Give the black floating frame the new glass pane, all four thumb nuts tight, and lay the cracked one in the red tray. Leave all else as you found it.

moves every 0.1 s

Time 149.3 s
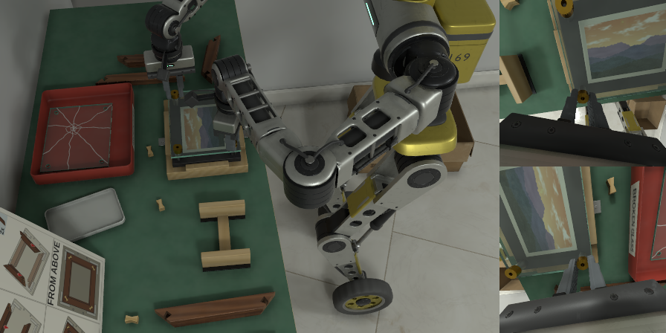C553 R454729481500600500400500491022e502656532 L491729441500600500537500593020e525673377

R500500499500536500509 L500500500500536500509
hold
R500500501499502500500
R500500501499496500500 L500500500500496500500
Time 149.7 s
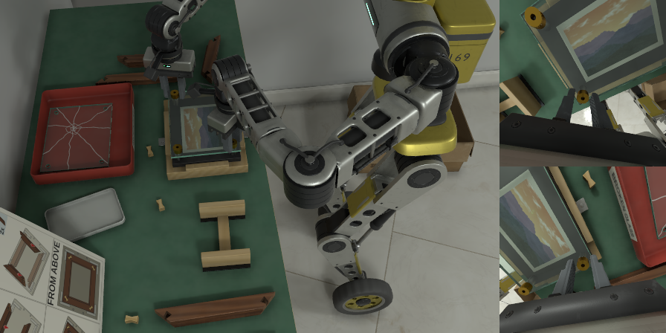C553 R454729481500600500401500511028e503656532 L491729441500600500556500583028e525673377

R500500500500475500500 L500500500500475500500
R500500500500453500500 L500500500500453500500
R500500500500442500500 L500500500500442500500
R500500501500440500500 L500500500500440500500
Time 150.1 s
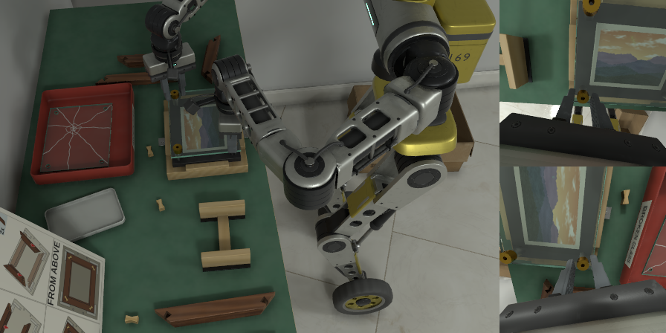C553 R454729481501600500415500447028e502657532 L491729441500600500492500600028e525674377

R500500500500439501500 L500500500500439500500e500501500
R500500500500439501500 L500500500500439500500
R500500500500439500500 L500500501500439500500
R500500500500439500500 L500500500500439500500
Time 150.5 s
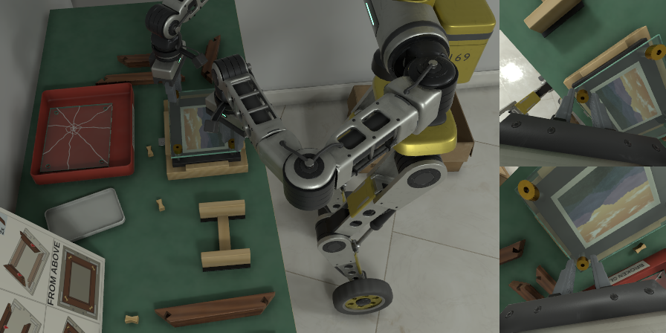C553 R454728481500600500488500401028e502659533 L491728441500600500417500556028e525675378

R500500500500439500500 L500500500500439500500
R500500500500439500500 L500500500501440500500
R499500500500440500500 L500500500501440500500e501500499
R500500500500440500500 L500501500500439500500
